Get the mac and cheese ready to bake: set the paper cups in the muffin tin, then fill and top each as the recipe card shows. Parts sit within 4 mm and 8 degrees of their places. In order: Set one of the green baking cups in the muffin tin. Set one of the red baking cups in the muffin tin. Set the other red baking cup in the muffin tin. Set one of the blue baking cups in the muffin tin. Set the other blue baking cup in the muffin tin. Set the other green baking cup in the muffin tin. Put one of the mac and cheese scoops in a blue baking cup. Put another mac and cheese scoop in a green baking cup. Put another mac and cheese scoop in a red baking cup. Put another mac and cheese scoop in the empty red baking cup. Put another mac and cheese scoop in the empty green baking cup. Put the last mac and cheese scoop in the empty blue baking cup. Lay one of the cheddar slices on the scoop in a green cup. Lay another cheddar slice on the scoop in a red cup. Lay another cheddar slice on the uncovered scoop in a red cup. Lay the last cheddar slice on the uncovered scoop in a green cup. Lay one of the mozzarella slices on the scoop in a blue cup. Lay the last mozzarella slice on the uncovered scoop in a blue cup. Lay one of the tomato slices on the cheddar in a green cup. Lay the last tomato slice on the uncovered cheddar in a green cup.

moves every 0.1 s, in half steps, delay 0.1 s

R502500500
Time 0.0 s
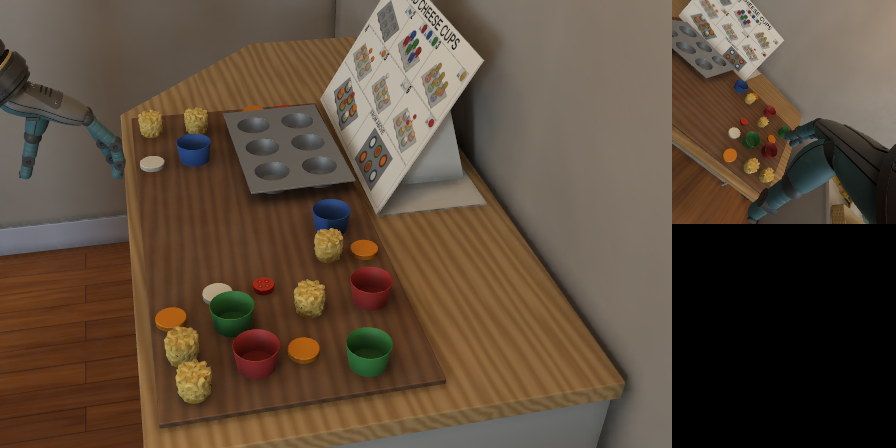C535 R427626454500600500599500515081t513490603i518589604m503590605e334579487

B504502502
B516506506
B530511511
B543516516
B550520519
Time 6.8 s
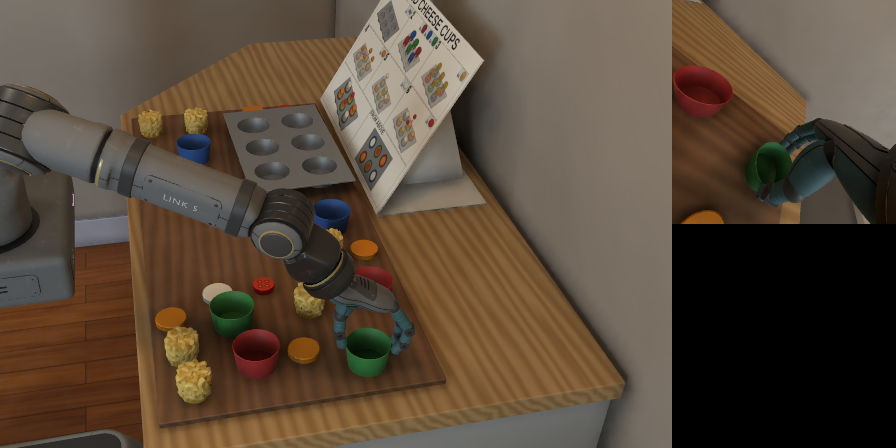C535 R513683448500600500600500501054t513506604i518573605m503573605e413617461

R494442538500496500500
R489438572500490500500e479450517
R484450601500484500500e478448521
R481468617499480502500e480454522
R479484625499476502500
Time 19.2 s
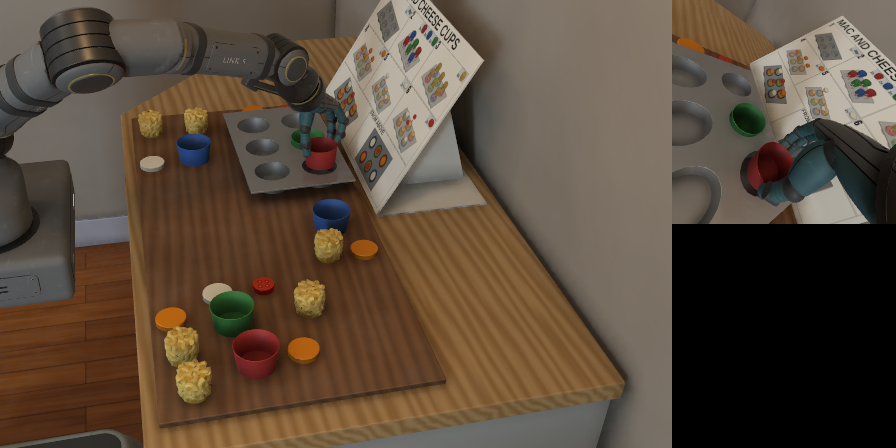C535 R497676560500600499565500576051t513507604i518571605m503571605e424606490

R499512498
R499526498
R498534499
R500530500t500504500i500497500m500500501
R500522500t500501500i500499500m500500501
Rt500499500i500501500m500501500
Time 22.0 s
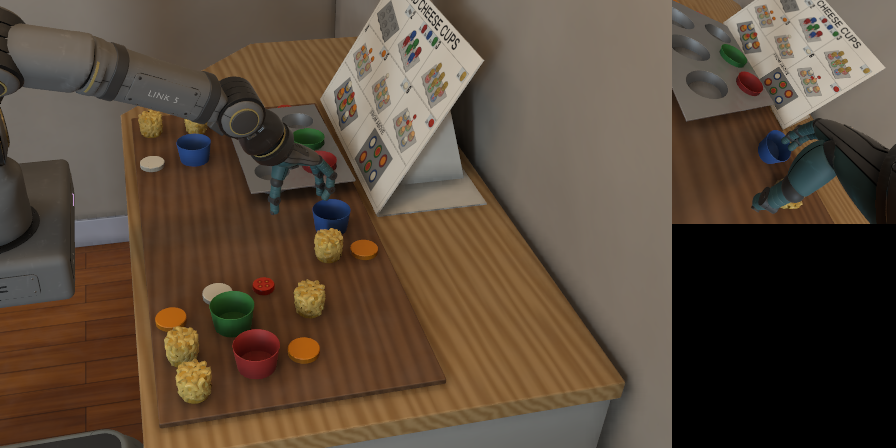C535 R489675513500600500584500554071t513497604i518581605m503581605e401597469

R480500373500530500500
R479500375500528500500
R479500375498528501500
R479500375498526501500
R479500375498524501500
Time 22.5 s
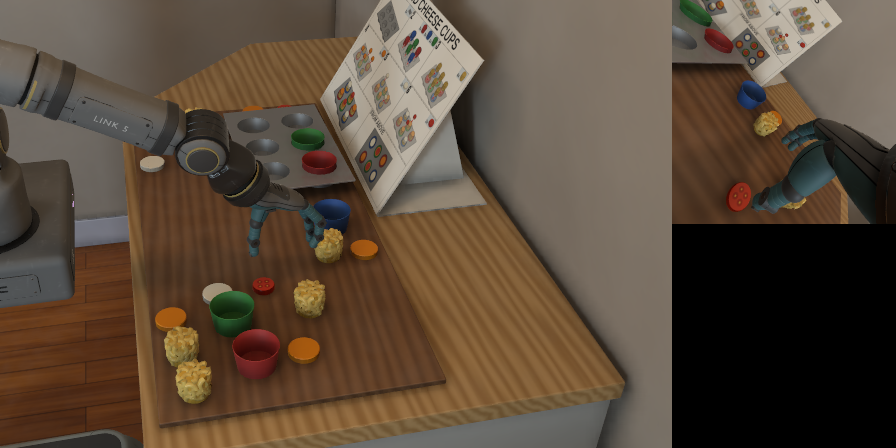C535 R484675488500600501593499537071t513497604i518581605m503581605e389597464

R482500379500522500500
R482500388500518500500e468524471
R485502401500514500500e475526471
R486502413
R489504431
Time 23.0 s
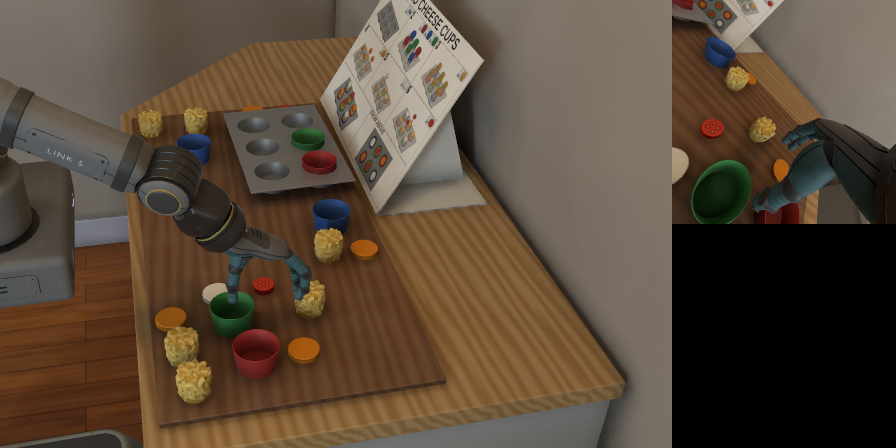C535 R480675459500600500598500519071t513497604i518581605m503581605e382600458

R492506446
R495508464500502500500
R498510475
R499506487
hold
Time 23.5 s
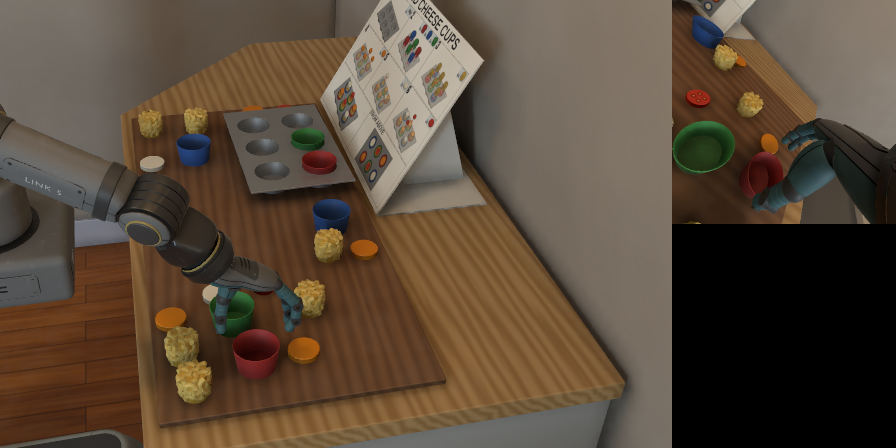C535 R478676448500600501598500517071t513497604i518581605m503581605e379605454

R500500500
hold
hold
R502516501
R502530499t500503500i500498500m500497500
R502538499t500509500i500492500m500491500
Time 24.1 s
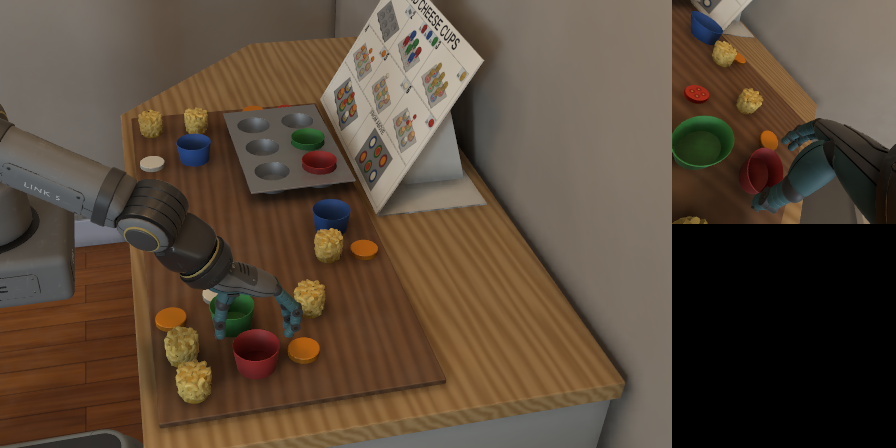C535 R477678446500600500599500517071t513498604i518581605m503581605e380605454

R500532500t500512500i500488500m500487500
R500522500t500512500i500489500m500488500
R500512500t500502500i500499500m500499500
Rt500504500i500499500
hold
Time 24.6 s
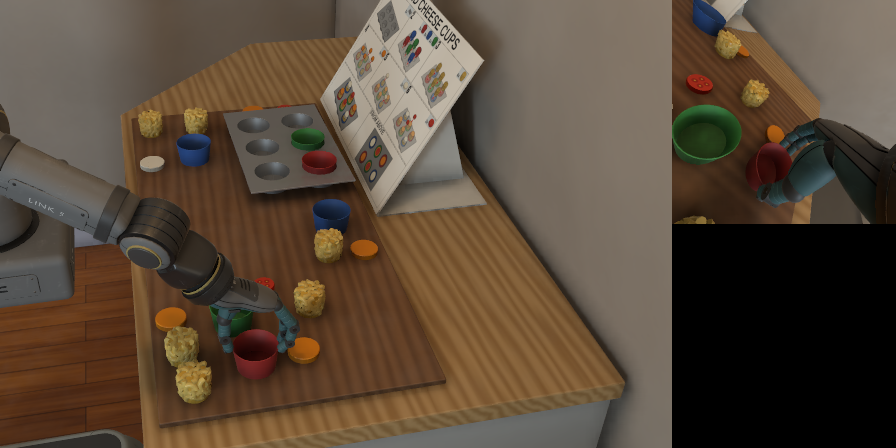C535 R477684446500600500599500517054t513506605i518573605m503572605e381607452

Rt500505500i500498500m500498500
Ri500497500m500497500
hold
Rm501497500
Rt500505500
R502496501
R501478502
R500456506
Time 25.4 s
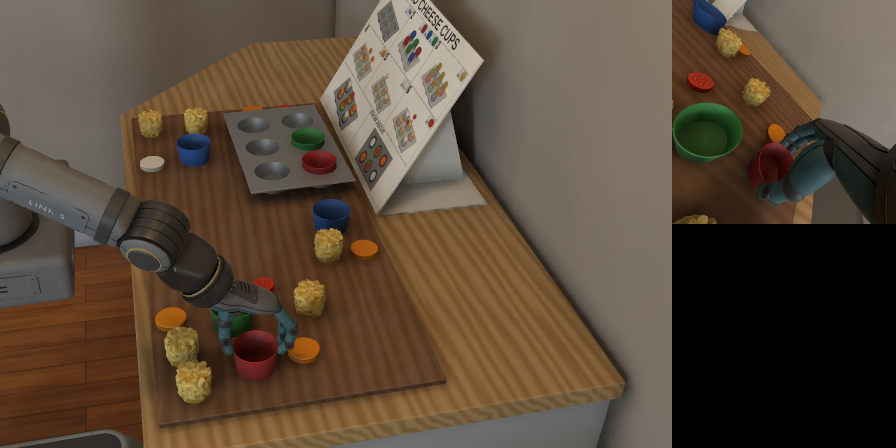C535 R477684446500600500599500517052t513507605i518572605m504571605e381608452

R498436532498494501500
R495428565499490502500
R494444600500482500500e484464529
R492466618500478500500e487472526
R491486628500472500500
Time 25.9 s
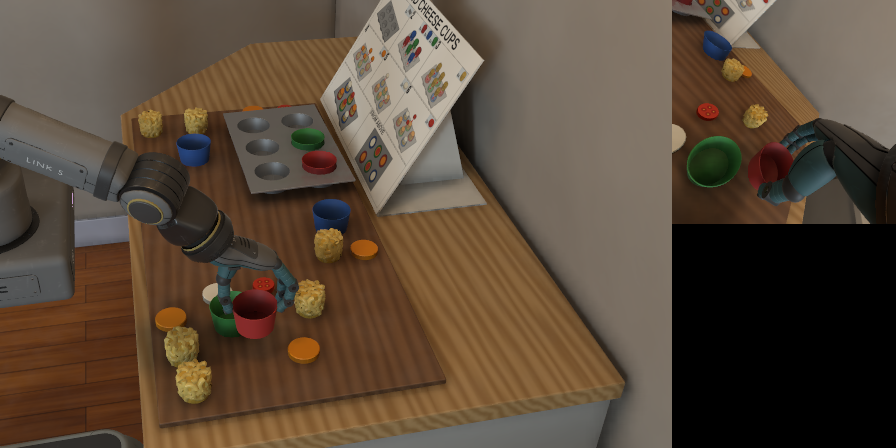C535 R477672455500600500598500522051t513508605i518572605m504571605e378601457

R490494632500470500500
R491498634502468501500
R490500634502466501500
R490500634502464501500
R490500632502464501500
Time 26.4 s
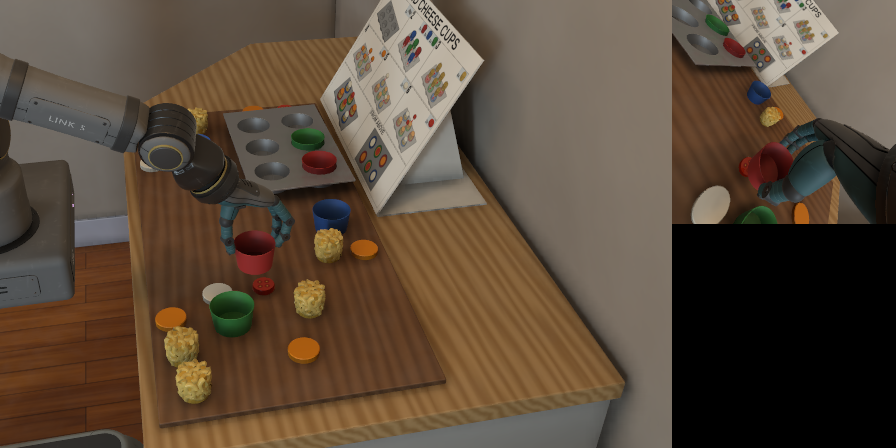C535 R475670481500600499591500541051t513508605i518572605m504571605e379597462

R490500632499464502500
R490502632499462502500
R490500632500462500500
R490500632502462501500
R490500632502462501500
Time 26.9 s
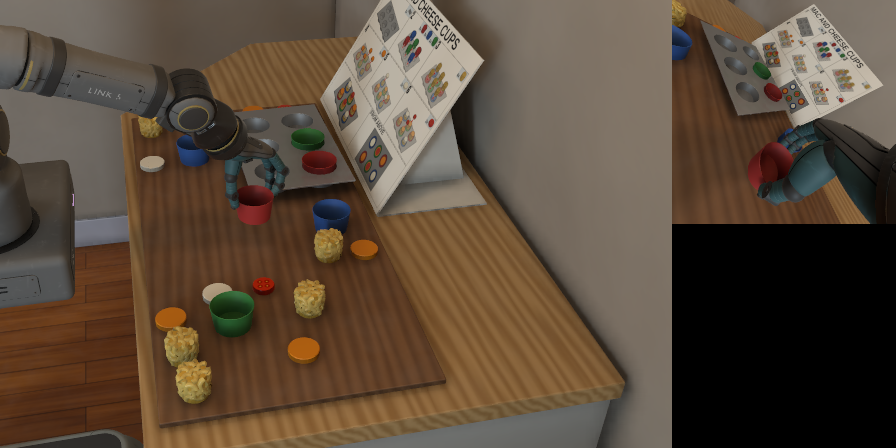C535 R472670514500600499574501567051t513508605i518571605m504571605e388595465

R490500632502462501500
R490500632502462501500
R490500632502464501500t501504500m499497500e576514534
R490500632502466501500e576516543
R492500632501468498500e575518553
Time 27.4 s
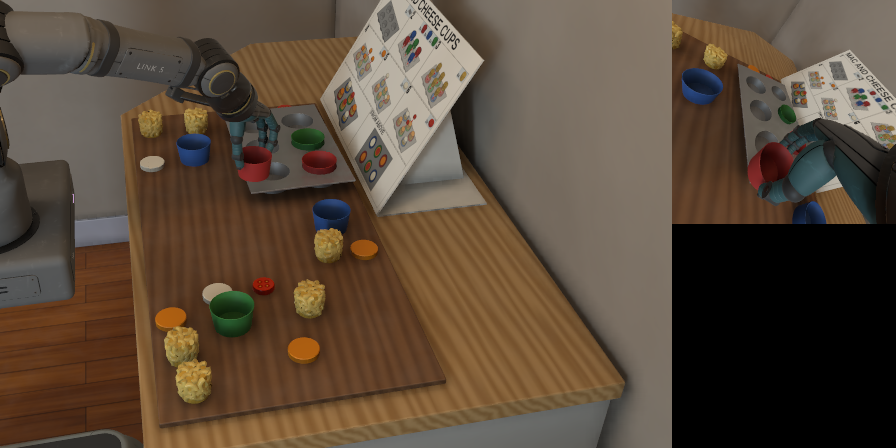C535 R470670543499600499552501586051t513508605i518571605m504571605e403596472

R490500632501468498500e570518562
R491498630501470498500
R490498626502474501500
R492500618502480501500
R491506605502486501500
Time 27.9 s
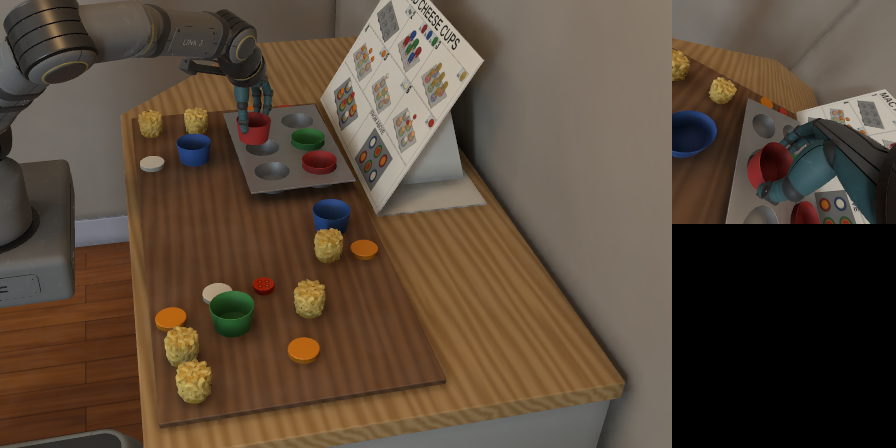C535 R468670570500600499532501595051t514508605i518571605m503571605e419601486

R492510591
R494518571
R497522551501500498500
R498524531
R498520514
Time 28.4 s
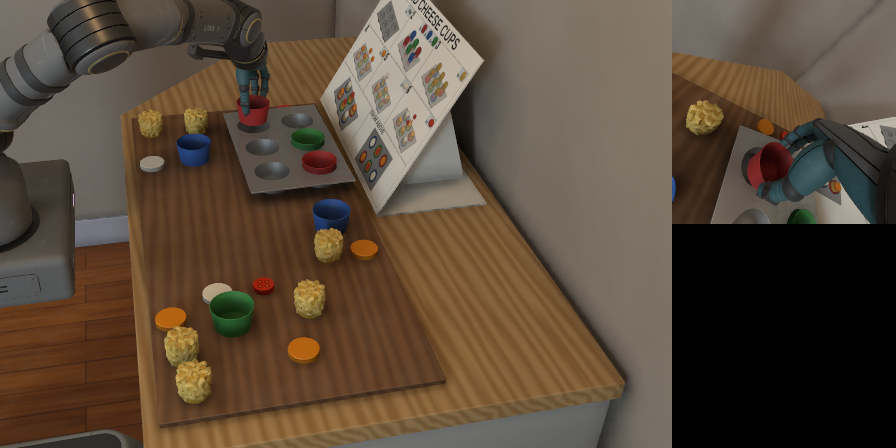C535 R466673592499600499524501597051t514508605i518571605m503571605e426604500

R499512504
R500506500
Rt499504500m501498499
hold
hold
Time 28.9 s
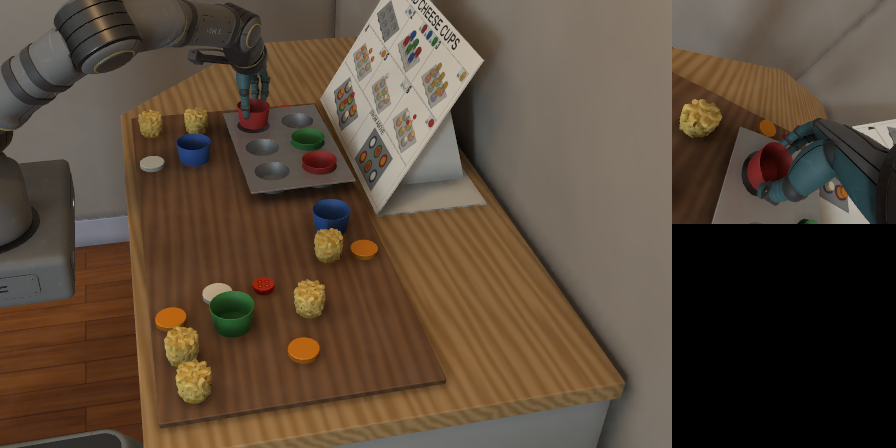C535 R466676594500600500524500597051t513508605i518571605m503571605e426605502

hold
hold
R501498498
hold
R501498496
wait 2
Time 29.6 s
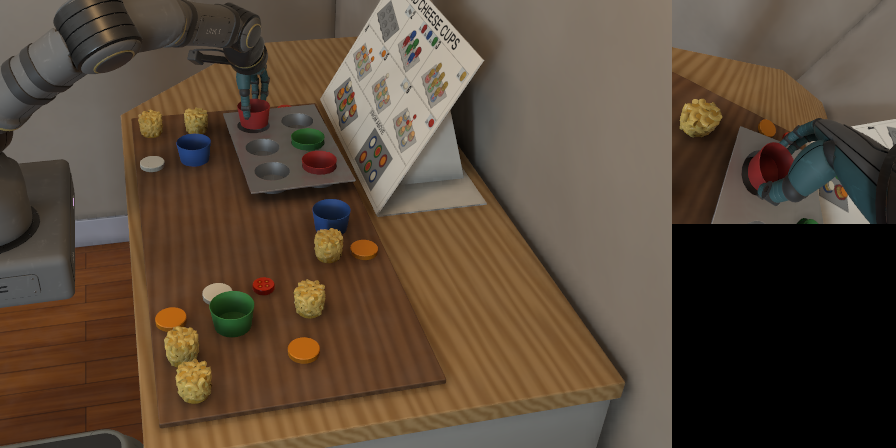C535 R466676594500600500524500597051t513508605i518571605m504571605e426605502

hold
R500514500
R498528499
R498534499
R500530500t500503500m500498500
R501520498t500501500i500499500m500499500
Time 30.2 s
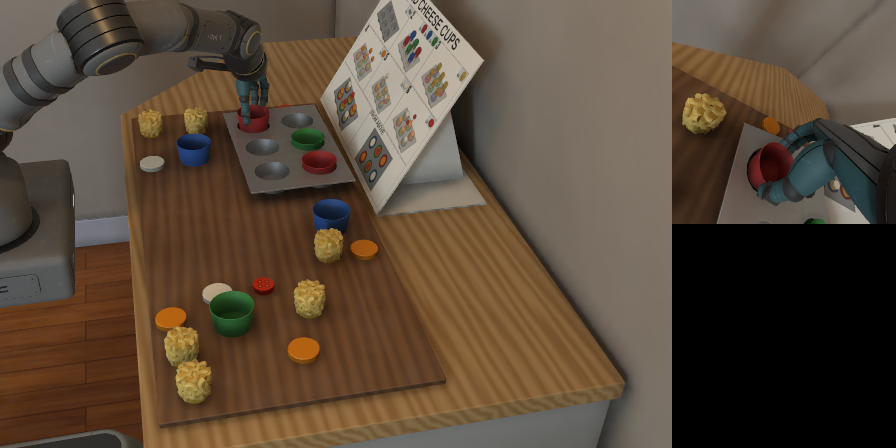C535 R466680594500600500524500597051t513508605i518571605m504571605e427606503

R500512500t500499500i500501500m500501500
Rt500499500i500502500m500502500
Rt500498500i500503500m500502500
Rt500497500i500503500m500503500
R501500498t500494500i500505500m500506500
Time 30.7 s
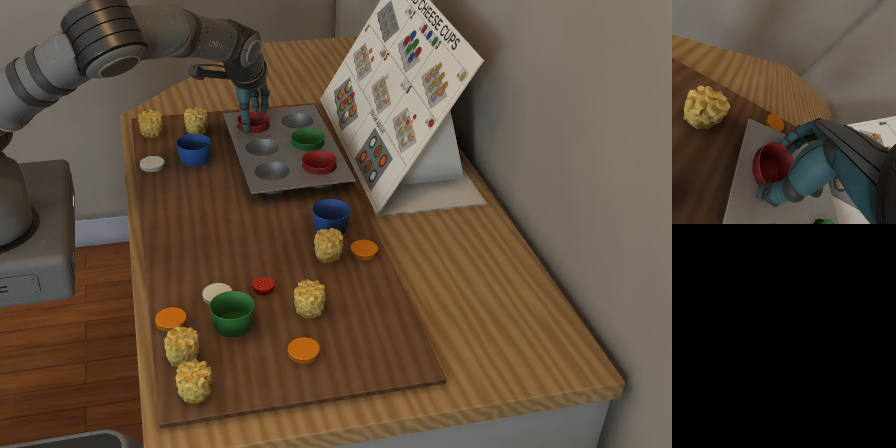C535 R466683594500600500524500597054t513506605i518573605m504573605e428607503

hold
hold
hold
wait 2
R499480498
R492464492
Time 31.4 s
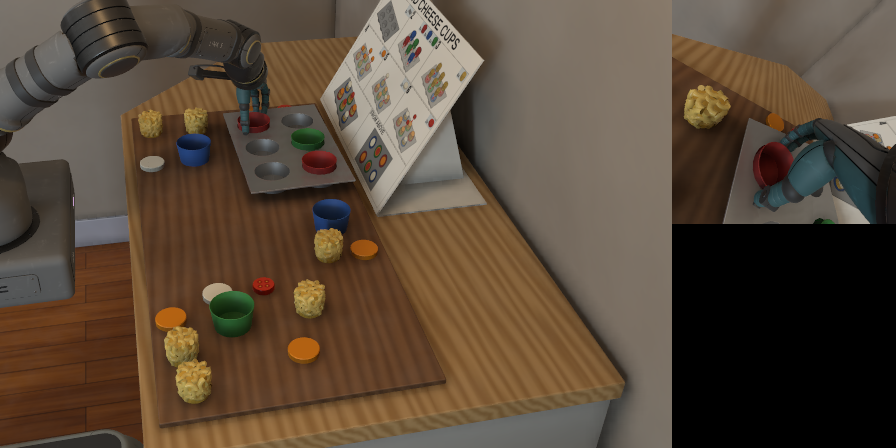C535 R466683594500600500524500597066t513500605i518578605m503578605e428607503

R466454472500502500500
R441460449500504500500t500497500i499503500m500503500e449450449
R424476434500504500500
R422490434500504500500t500498500
R429500440499504502500
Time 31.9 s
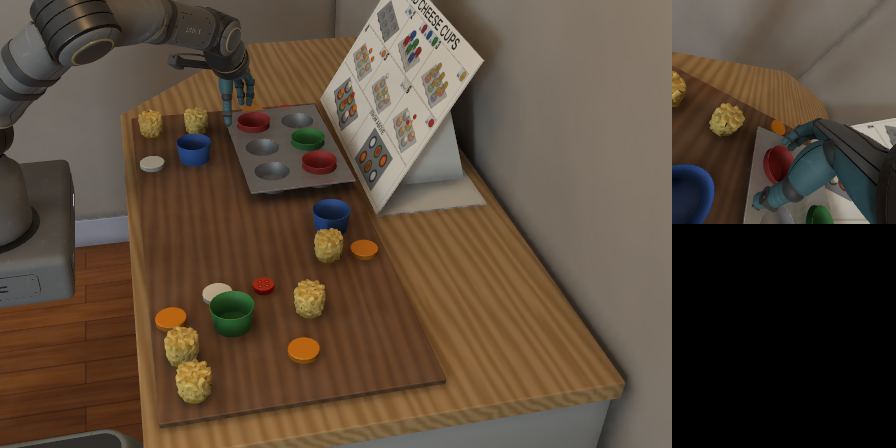C535 R459676588500600500525500597069t513499605i518580605m503580605e420599496

R438502446499504502500
R450504456
R460506465
R471510476
R481510485
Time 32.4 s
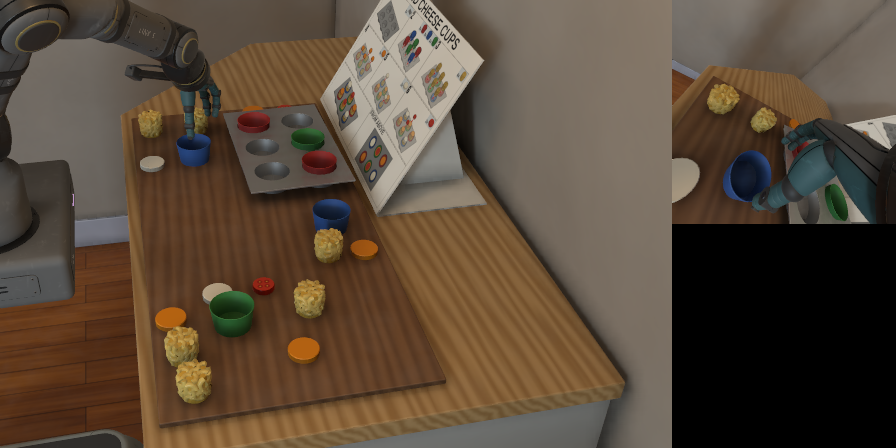C535 R445675576500600500528500596071t513497605i517581605m503581605e408592488

hold
hold
hold
R500516500
R500530500t500502500i500498500m500497500
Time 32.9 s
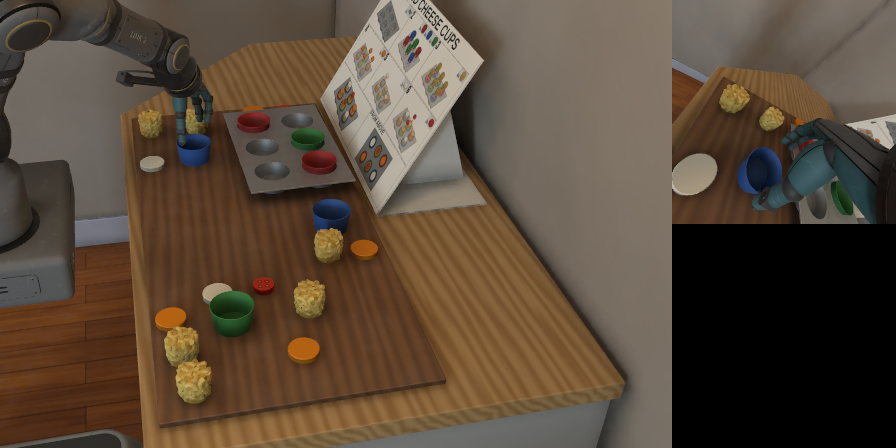C535 R441677574500600500528500596071t513497605i517581605m503581605e407591487

R500536500t500508500i500492500m500491500
R502530499t500511500i500489500m500487500
R502520499t500511500i500489500m500488501
R502512499t500509500i500496500m500495500
Rt500502500i500499500m500501500
